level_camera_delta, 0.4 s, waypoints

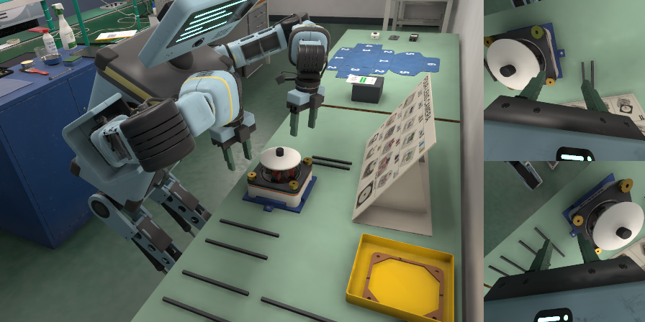R -45 545 839, 10 99 4, 74 -10 66, 49. L 142 545 995, -8 100 -3, 74 8 67, 70. Base. Camera 700, -4 55 84, 100 7 0

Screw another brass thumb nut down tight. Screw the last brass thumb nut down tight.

R451479436497499508521 L485479587503500493500 B500500500
